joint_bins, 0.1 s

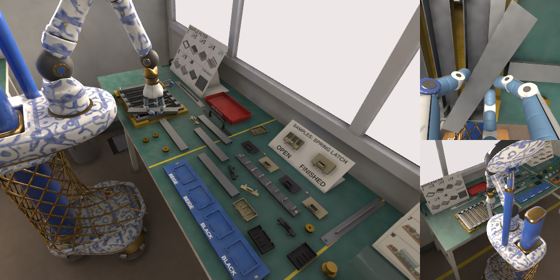R joints -14 30 -24 134 33 21 77, 386 -43 42, 1 0 -100, -43 -90 0, 30, tips 0 -41 148, 12 7 148, -12 7 147. Torso joints 592. Base. Camera 80 -937 677, 44 62 -66, 84 -53 6

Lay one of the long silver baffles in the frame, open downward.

128 128 128 128 128 128 128 22 128 130 128 127 128 128 129 127 128 128 128 128 128
